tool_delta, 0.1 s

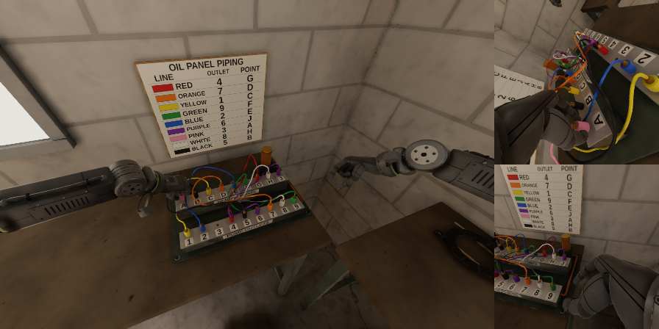R 264 391 360, -57 80 -20, -21 9 97, 16, tips 13 19 104, 13 59 105, 5 36 63, -8 33 56, -18 33 50. L -221 481 373, -16 96 24, -85 -1 -52, 8, tips 13 -25 104, 13 -54 105, 5 -36 60, -8 -33 55, -18 -33 49. Base. Head 0 42. Camera 569, 0 67 74, 100 0 0

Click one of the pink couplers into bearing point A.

R500500500500500500501t500500500i500500500m500500499r500500500l500501501 L498502502501495500501t500501500i500500500m500499503r500500502l500500500 B500500500
